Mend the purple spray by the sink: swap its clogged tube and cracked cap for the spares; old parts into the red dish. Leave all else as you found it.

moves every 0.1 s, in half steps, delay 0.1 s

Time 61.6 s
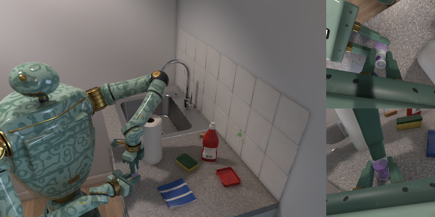C531 R468721467561526575578500437030e370714395 L466712467500600500550500587020e493628528

L500500500498610499500
L500500500498610499500
L499500502499610502500
L499500502499608502500
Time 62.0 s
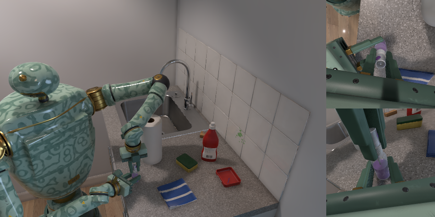C531 R468721467561526575578500437030e370714395 L466712466500600500598500522020e494633529

L500500500498608499500
L500500500498610499500
L500500500497610501500e501516507
L499500502499610502500
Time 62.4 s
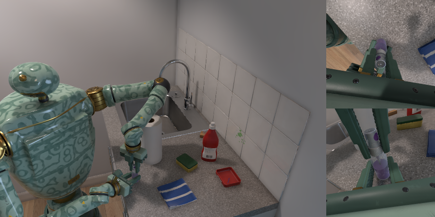C531 R468721467560526575578501437030e370714395 L466712466500600500583500444020e495638530

L499500502500610500500
L499500502498610499500
L500500500499610502500
L502498501499610502500
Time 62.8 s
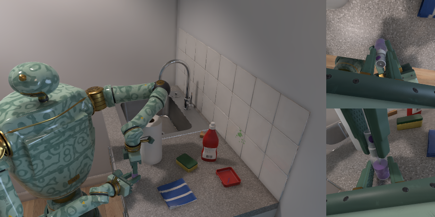C531 R468721467560526575578501437030e370714395 L466712467501600499516499401020e495642532

L500498500500608500500
L499498502498608499500
L499498502500610500500
L501498503500610500500
